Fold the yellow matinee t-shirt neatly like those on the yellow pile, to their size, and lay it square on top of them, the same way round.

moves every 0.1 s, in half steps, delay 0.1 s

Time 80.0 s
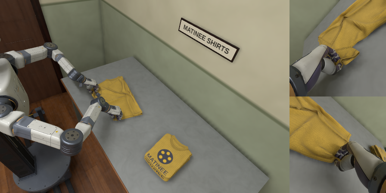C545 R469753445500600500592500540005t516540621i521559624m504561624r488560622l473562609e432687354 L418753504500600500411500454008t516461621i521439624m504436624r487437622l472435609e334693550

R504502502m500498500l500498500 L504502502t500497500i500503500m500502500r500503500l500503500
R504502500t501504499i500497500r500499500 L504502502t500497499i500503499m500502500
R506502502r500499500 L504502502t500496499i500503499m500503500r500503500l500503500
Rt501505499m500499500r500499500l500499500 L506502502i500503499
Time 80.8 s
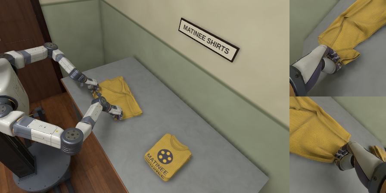C545 R470753445500600500592500540002t516541622i521557624m504559624r488556621l473558609e432687355 L419753505500600500411500454002t516459621i521442624m504441624r487442622l472440609e335693550

R506504502t500507498m500498500 Lt500495499m500502500r500502500
R504504502i499495499l500499500 L504502502i499504499
hold
Rm500498499r500499500 Lt500494498i499505499r500501500l501501500
Rt501508497i500494498m500497499l500499500 Lm500502500r500501500l501502500
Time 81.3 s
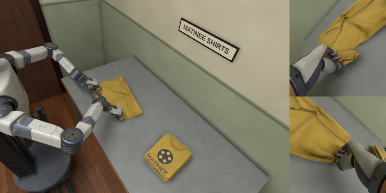C545 R471753445500600500592500540002t516540622i521557625m504558624r488554621l472556609e432687355 L420753506500600500411500454001t516458622i520443625m504442624r487445622l473443610e335693550

hold
Rr500499500 Lt500493498i500506499r500501500
Li500506498r500501500
Lm500502499l500501500
Lt501492497i500506498r500502500
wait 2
R502502500 L502496502t500492497
R502498500 L504490504m500502500e502486502
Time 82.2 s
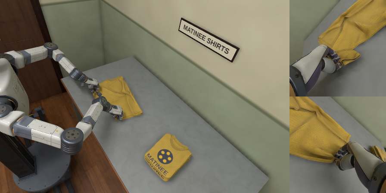C545 R471753445500600500592500540002t516540622i521557625m504558625r488554621l472556609e432687355 L420753506500600500411500454000t516458622i521443625m504443624r487447622l473444609e335693550

R502494500500498500500 L508482506
R504492500 L508478506l500501500
R504490502500498500500 L506476508500498500500i500507498
R506486502500498500500 L508472510t500491497
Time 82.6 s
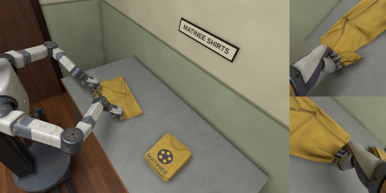C545 R471752445500600500591500541002t516540622i521557625m504558625r488554621l472556609e432686355 L421748507500600500412500453000t516458622i521443625m504444625r487447622l473445609e336690550

R506486504500496500500 L512470510500498500500
R508486502 L512468510m500502499
R510484504500498500500 L514464512500498500500i499508497r500501500l500501500
R512482504500498500500 L514464514m500503499
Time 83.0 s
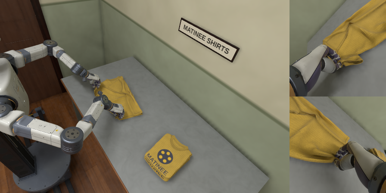C545 R473748446500600500590500543002t516540622i521557625m504558625r488554621l472556609e432685355 L424742510500600500412500452000t516458623i521443625m504444624r487447622l473446609e336687550

R512480506500496500500 L518462516500498500500
R512480508 L520460516500498500500
R516478510502496498500 L522456518
R520476510502496498500 L522454522502496498500e508470500
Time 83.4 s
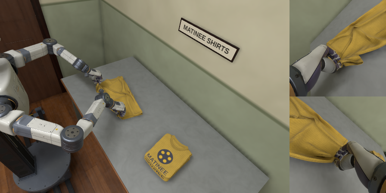C545 R476744448501600500589499545002t516541622i521557625m504558625r488554621l472556609e433683356 L428733513500600500413500451000t516458623i521443625m504444625r487448622l473446609e338683550

R522474512502496496500 L526450524e510472498
R526472516502494496500 L530448526502496496500e512474496
R532470520502494496500 L534448529
R534470523502496496500 L534448531502498498500
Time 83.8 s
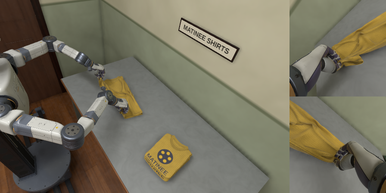C545 R481738451503600502588497548002t516541622i521557625m504558625r488554621l472556609e434681359 L434723519502600501414502449000t516458623i521443625m504444625r487448622l473446609e340678550

R534466523502496496500e506484526 L536446531502498496500
R534466523502494496500e504482522 L536446529502496496500
R534464523502494496500e504484524 L534446527502496496500
R532464522504496494500e504484522 L532448524502498496500
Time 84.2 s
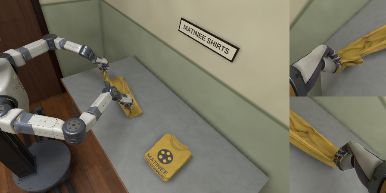C545 R489731456505600503586494551002t516541622i521557625m504558625r488554621l472556609e435678364 L441711525504600503415505447000t516458623i521443625m504444625r487448622l473446609e343673548

R530462522506496492500e502490516 L532450524502498496500
R528462520506498492500e502490516 L530450522504498494500
R528460518506498492500 L528450520504498492500
R526460518506498490500 L526454518504498494500
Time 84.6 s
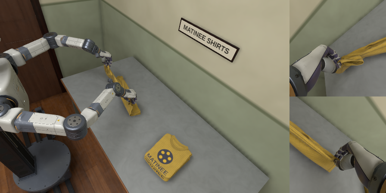C545 R495723460510599507584487553002t516541622i521557625m504558625r488554621l472556609e435675368 L448701529508600505416509446000t516458623i521443625m504444625r487448622l473446609e346669546

R526460518506498490500 L526454518504498494500
R526462518504498492500 L526454518504498494500
R526460518504498492500 L526456518504498494500
R524460516506498492500 L524458516504498494500
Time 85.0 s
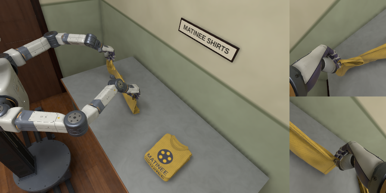C545 R501715464516598511582481554002t517541622i521557625m504558625r488554621l472556609e435673372 L453692533511599508418514445000t516458623i521443625m504444625r487448622l473446609e350665543

R522460516506498492500 L522462516504498494500
R522460514506498492500 L520462514504498494500
R520462514504498492500 L518464514504498494500
R520464514504498492500 L518466514504498494500e508478490
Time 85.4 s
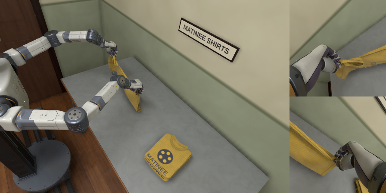C545 R505706468521597515580474554002t517541622i521557625m504558625r488554621l472556609e435671375 L458684537515598510419518444000t516458623i521443625m504444625r487448622l473446609e352662541

R518464514504498492500 L518468512504498494500t501491497
R518466512504498494500 L516470510
R516468510504498494500 L514474510502498496500
R516472510504498494500 L512476508504498496500
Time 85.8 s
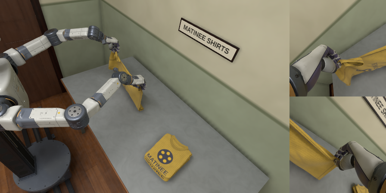C545 R509699470525595518578469554002t517541622i521557625m504558625r488554621l472556609e435669378 L461677539518598512420522444000t516458623i521443625m504444625r487448622l473446609e354658539

R514474510e496486510 L510478508
R512478508502500496500 L508480506502500498500
R506486504 L506488504
L502496502500500498500
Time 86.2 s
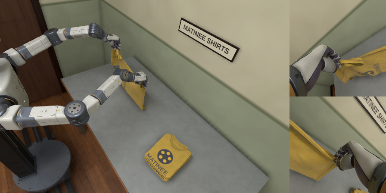C545 R512695472528594519577466554002t517541622i521557625m504558625r488554621l472556609e435667380 L463674541519597514421524444000t516458623i521442625m504444625r487448622l473446609e356657537

hold
hold
hold
hold
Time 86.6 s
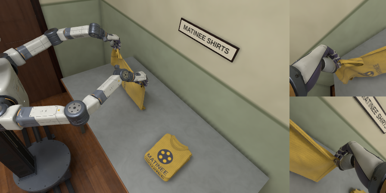C545 R512695472528594519577466554002t517541622i521557625m504558625r488554621l472556609e435667380 L463674541520597514421524444000t516458623i521442625m504444625r487448622l473446609e356657537

hold
hold
hold
hold
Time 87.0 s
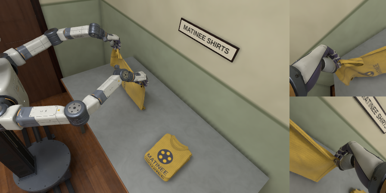C545 R512695472528594519577466554002t517541622i521557625m504558625r488554621l472556609e435667380 L463674541520597514421524444000t516458623i521443625m504444625r487448622l473446609e356657537

hold
hold
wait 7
R500496500 L500496500
R500488500e500488500 L500488500e500486500
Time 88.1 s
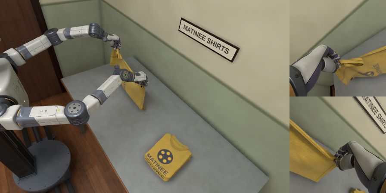C545 R512695472528594519577466554002t517541622i521557625m504558625r488554621l472556609e435667380 L463674541520597514421524444000t516458623i521443625m504444625r487448622l473446609e356657537

R500476500e500474500 L500476498e500474500
R500464500e500464500 L500464498e500464500
R498454500e500458500 L498456500e500458500
R500446500e500452500 L500446500e502452498
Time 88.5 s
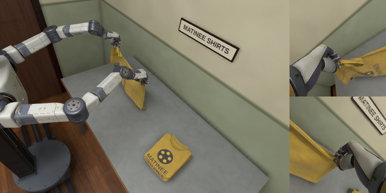C545 R512688472528594519577466554002t517541622i521557625m504558625r488554621l472556609e435660380 L463667540520597514421524444000t516458623i521442625m504444625r487448622l473446609e356650537

R500444500e500450500 L500444500e502450498
R500448500e500450500 L500446500e502450498
R500454500e500454498 L500454500e500452500
R500452500e500452498 L500452500e500452500
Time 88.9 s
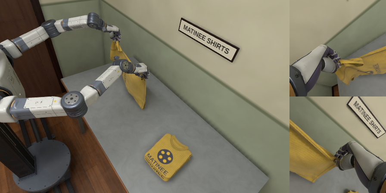C545 R512676472528594520577466554002t517541622i521557625m504558625r488554621l472556609e435650380 L463655540520597514421524444000t516458623i521442625m504444625r487448622l473446609e356640537

R500454500e500452498 L500452500e500452500
R500454498e500452498 L500454502e500452500
R500456498e500456498 L498456500e500456500
R500458500e500460500 L498458500e500460500
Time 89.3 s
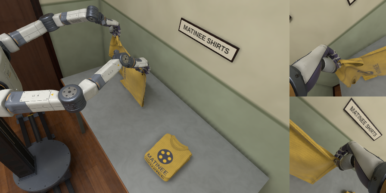C545 R512667472528594519577466554002t517541622i521557625m504558625r488554621l472556609e435640380 L463646540520597514421524444000t516458623i521443625m504444625r487448622l473446609e356630537

R500462500e500464500 L500462500e500462500
R500462500e500462500 L500462500e500462500
R500462500e500460500 L500460500e500460500
R500460500e500460500 L500460500e500460500
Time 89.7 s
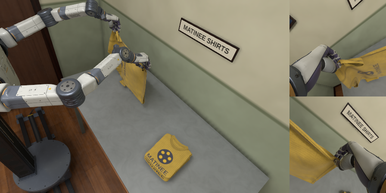C545 R512659472528594519577466554002t517541622i521557625m504558625r488554621l472556609e435632380 L463637540520597514421524444000t516458623i521443625m504444625r487448622l473446609e356622537

R500462500e500462500 L500462500e500462500
R500462500e500462500 L500462500e500462500
R500462500e500462500 L500462500e500462500
R500466500e500464498 L500466500e500464502
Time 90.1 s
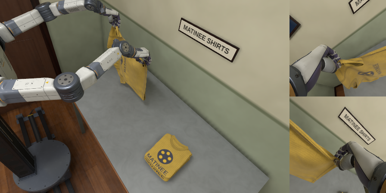C545 R512651472528594519577466554002t517541622i521557625m504558625r488554621l472556609e435624380 L463630540520597514421524444000t516458623i521443625m504444625r487448622l473446609e356614537

R500474500e500468498 L500474500e498468504
R500488500e500482498 L500488500
hold
hold
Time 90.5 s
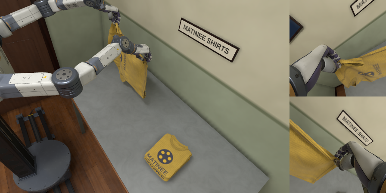C545 R512647472528594519577466554002t517541622i521557625m504558625r488554621l472556609e435620380 L463626540520597514421524444000t516458623i521443625m504444625r487448622l473446609e356609537

hold
hold
hold
hold
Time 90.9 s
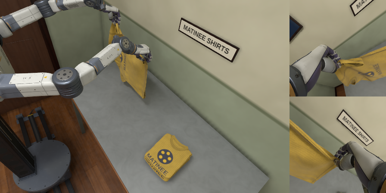C545 R512647472528594519577466554002t517541622i521557625m504558625r488554621l472556609e435620380 L463626540520597514421524444000t516458623i521443625m504444625r487448622l473446609e356609537

hold
hold
hold
hold
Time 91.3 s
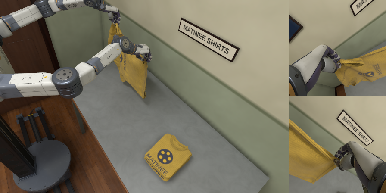C545 R512647472528594519577466554002t517541622i521557625m504558625r488554621l472556609e435620380 L463626540520597514421524444000t516458623i521443625m504444625r487448622l473446609e356609537

hold
hold
R504506504502498498500 L504506504502500498500
R510514508504498496500 L510514508504500494500
R518524512504500496500 L516524512506500492500
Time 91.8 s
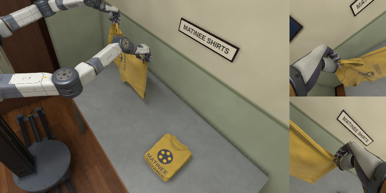C545 R512648473529594521576465555002t517541622i521557625m504558625r488554621l472556609e435621381 L464627541521597515421526444000t516458623i521443625m504444625r487448622l473446609e356610538

R522526514504500494500 L520524514506500492500
R520526514504500494500 L518526514506500492500
R514524510504500494500 L514524510504500492500
R502520500502500498500 L500522502502500496500
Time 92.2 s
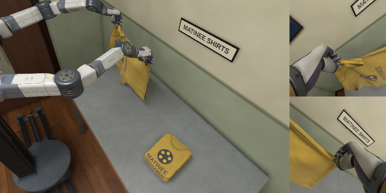C545 R516653476532592523575460553001t517541622i521557625m504558625r488554621l472556609e435625384 L468632544526595519423532445000t516458623i521442625m504444625r487448622l473446609e356614538

R488518490498500502500 L488518492500500502500
R476516482496500506500 L476516484498500504500
R468516478496500506500 L468516478496500506500
R464518473496500506500 L462518475496500506500
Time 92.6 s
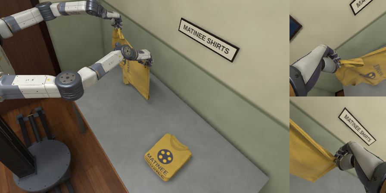C545 R513657474530593522575463554001t517541622i521557625m504558625r488554621l472556609e435626379 L465636542526595518423531445000t516458623i521442625m504444625r487448622l473446609e353616540

R464522473496500506500e503498458 L462522473496500506500
R464534473496500506500 L464534473496500506500e480508516
R462542473494500506500 L462544473496500506500e476510518
R462546473496500506500 L462546473496500506500
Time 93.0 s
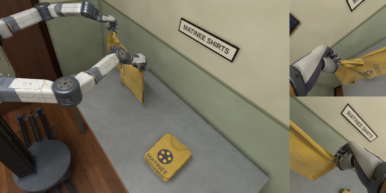C545 R506663468527594519577467555001t517541622i521557625m504558625r488554621l472556609e435627371 L457642536522596516421527444000t516458623i521442625m504444625r487448622l473446609e349618544

R462548471496500506500 L460548473496500506500
R462548471496500508500 L462546471496500506500
R462548471496500508500 L462548471496500506500
R462548473496500506500 L462546473496500506500
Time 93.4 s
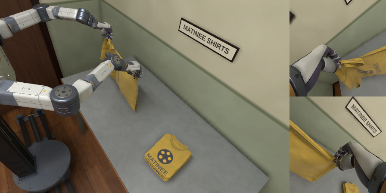C545 R498673462523596517578472556001t517541622i521557625m504558625r488554621l472556609e434631363 L449652530518597513421523444000t516458623i521443625m504444625r487448622l473446609e345622547

R462546473496500506500 L462546473496500506500
R460548473494500506500 L462546473496500506500
R462546473494498506500 L462548473496500506500e486514508
R462548473496498506500 L462548473496500506500e482512510
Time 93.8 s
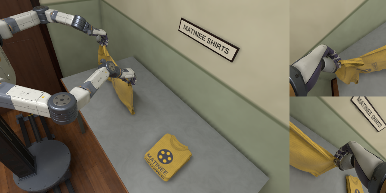C545 R489683456519597513579477556001t517541622i521557625m504558625r488554621l472556609e433635357 L441662525515598511420518443000t516458623i521443625m504444625r487448622l473446609e341626549

R462548471496500506500 L460548471496500506500
R462548471496500506500 L462546473496500506500
R462548473496500506500e492510476 L462546473
R462548473496500508500 L462548473496500506500
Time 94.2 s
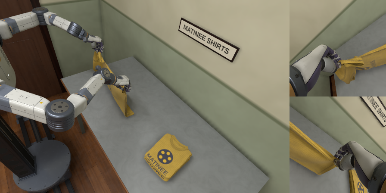C545 R481693451515598511580482557002t517541622i521557625m504558625r488554621l472556609e431638351 L433672519511599508419514443000t516458623i521443625m504444625r487448622l473446609e339630550

R462546473496500506500 L460548473496500506500
R462548471496500506500 L460548471496500506500
R462548471496500506500 L462548471496500506500
R462548471496500508500 L462548471496500506500
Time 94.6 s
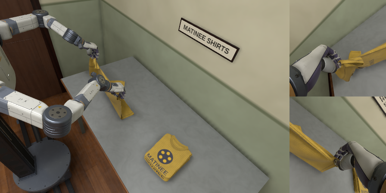C545 R473703445511599508581487558002t517541622i521557625m504558625r488554621l472556609e429642347 L424682513508600505419509442000t516458623i521443625m504444625r487448622l473446609e336635551

R462548473494500506500 L462548473496500506500e492516502
R462548473494500506500 L462548473496500506500e492516502
R462546473496500506500 L462546473496500506500e494518500
R460548471496500506500 L460548473496500506500
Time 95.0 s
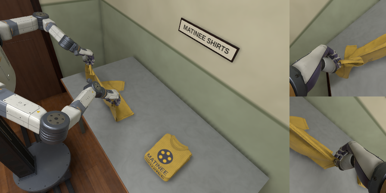C545 R465713439506600504581492558002t517541622i521557625m504557625r488554621l472556609e427645343 L416692507504600503419504442000t516458623i521443625m504444625r487448622l473446609e335639551

R462548473496500506500 L462546473498500506500
R462548473496500506500e490512486 L462548473498500506500
R462548473496500506500e490510486 L462548471496500504500
R464546473496500506500e490512486 L462546473496500504500
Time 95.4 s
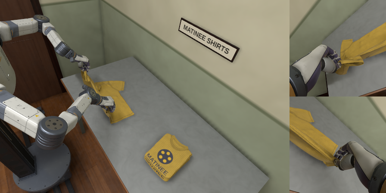C545 R457723433502600502581497558002t517541622i521557625m504557625r488554621l472556609e425648340 L408702502500600501419500442000t516458623i521443625m504444625r487448622l473446609e333644551

R464548473496500506500e488518486 L462546473496500506500
R462548471496500506500e488516486 L462548473496500506500
R460548471496500506500 L462548471496500506500
R462548473496500506500 L460548471496500506500t501490496
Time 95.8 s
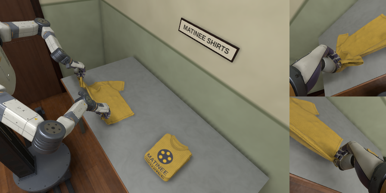C545 R449733427498600499581502558002t517541622i521557625m504557625r488554621l472556609e422652337 L400712496496600498419496442000t516458623i521443625m504444625r487448622l473446609e332650549

R462546473496500506500 L462546473
R468540476496500506500 L466540477498500504500
R472532480496500506500 L472532480496500506500
R478524484496500506500 L478524484496500506500e500510496
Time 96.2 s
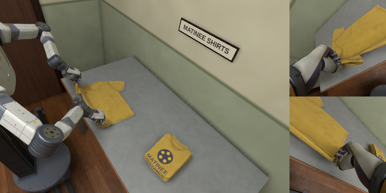C545 R442742422494600496581507558002t517541622i521557625m504557625r488554621l472556609e420655335 L392721491493600496419492442000t516458623i521443625m504444625r487448622l473446609e331656548

R482520486496500506500 L482520488496500506500e500506498
R488516490496500506500 L486516492496500506500e500504498
R492512494496500506500 L490512494496500504500
L496506496498500502500
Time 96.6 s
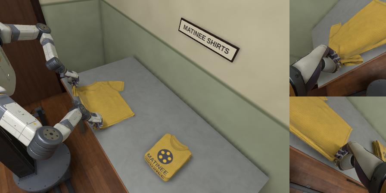C545 R438746419490599493581512558002t517541622i521557625m504557625r488554621l472556609e420656335 L389725488489599493419487442000t516458623i521443625m504444625r487448622l473446609e331657548

hold
R500500500
hold
hold
R502498502496500506500 L502496506496502506500
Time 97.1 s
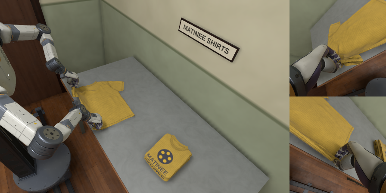C545 R438747419489599492581514557002t516541622i521557625m504557625r488554621l472556609e420656335 L388725488488599492419486443000t516458623i521443625m504444625r487448622l473446609e331657547

R506496504492500512500 L508494512494502510500
R508496506490502514500 L516494520492502512500
R508498506490502514500 L522498522492502512500
R506500504490502514500e518486526 L526500524490502512500
